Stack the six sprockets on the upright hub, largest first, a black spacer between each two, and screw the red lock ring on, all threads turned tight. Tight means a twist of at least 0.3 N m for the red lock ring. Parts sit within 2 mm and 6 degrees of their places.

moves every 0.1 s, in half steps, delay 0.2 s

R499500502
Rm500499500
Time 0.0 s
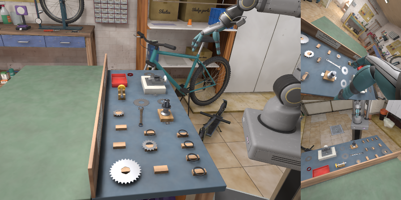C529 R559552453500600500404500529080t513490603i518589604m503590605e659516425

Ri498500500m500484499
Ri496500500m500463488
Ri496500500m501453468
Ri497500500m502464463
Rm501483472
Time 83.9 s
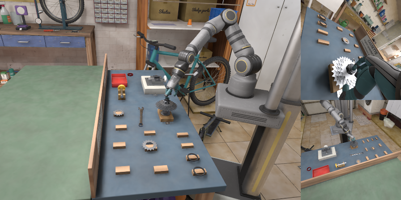C529 R532619473500600502431501427028t512510591i513565590m506537562e601531533

R501472456500498500500i498513500
R515476427500494500500i501488501
R523486396498490499500i502482501
R528498373498488499500i502485500
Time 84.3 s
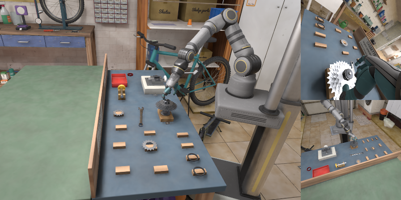C529 R532615467499600501432501427037t512510591i511584592m506537563e601529530

R529506361498486499500
R530512357500484500500
R531518355500484500500
R533522355500482500500
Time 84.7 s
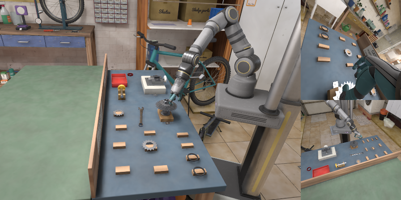C529 R536615447500600501437501422030t512510591i513569592m506537563e596527517

R533528355498482499500
R532532357498482501500
R532538357498484501500
R532544359498484501500e466540396
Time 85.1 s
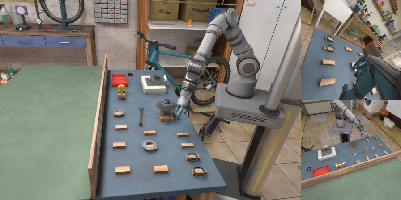C529 R541619425500600501445501417030t512510591i513569592m506537563e589528502

R532552365498484501500
R529560375500486500500
R525562395500488500500
R519558424
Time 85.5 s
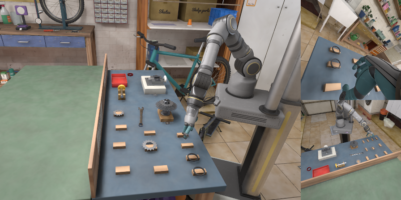C529 R545627404500600500452500412030t512510591i513569592m506537563e584535486

R511544455
hold
R502512494
hold
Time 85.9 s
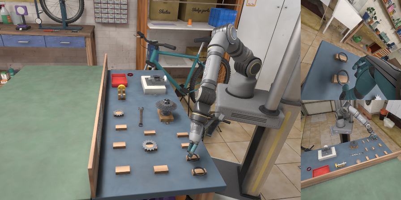C529 R548635394500600501455501411030t512510591i513569592m506537563e583541477

hold
hold
hold
R500506500
R500514500
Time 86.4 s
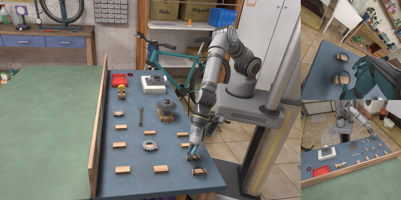C529 R548636394500600501455500411030t512510591i513569592m506537563e583542476

R500522500
R499522502
R499520504498500501500
R499514502
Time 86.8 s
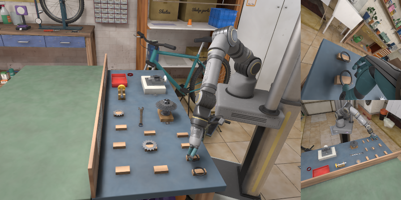C529 R548638393500600500455500411030t512510591i513569592m506537563e583543474

R499510502
R499504502500500500500
hold
hold
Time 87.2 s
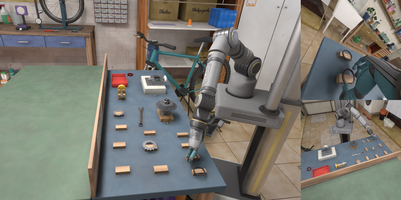C529 R548640393500600500455500411030t512510591i513569592m506537563e583543473

hold
Rt501502500i501497500
Rt501508500i501492500
Rt502512500i501488500
Rt501504500i500499499
Rt500502499i500498498m500500498
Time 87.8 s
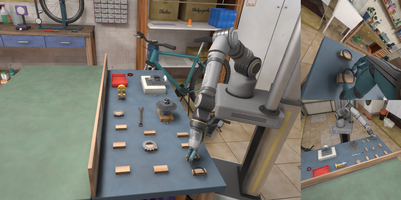C529 R548640393500600500455500411022t513515591i514563592m506537563e583543473

Rm500500497
Rt500502499i501496499
Rt500504499m500500497
Rt500505499i501495499m500500497
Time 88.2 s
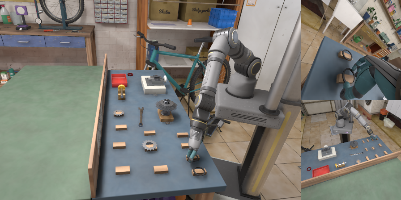C529 R548640394500600500455500411022t513515590i514563591m506537560e583543473

Rt500506499i501494499
R501496502t500507499m500500497
R501484504i501493498
R497468510t501508498i501492498m500500498
R491444531500502500500
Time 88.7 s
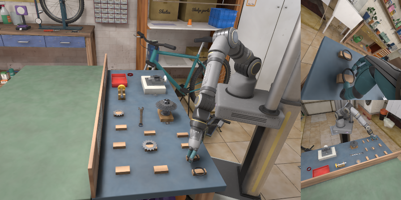C529 R548640394500600500455500411022t513516591i514564591m506537556e583543473

R483426556500504500500t501509497i501490497m500500498
R476420587500506500500
R469422610500506500500
R466430628500508500500
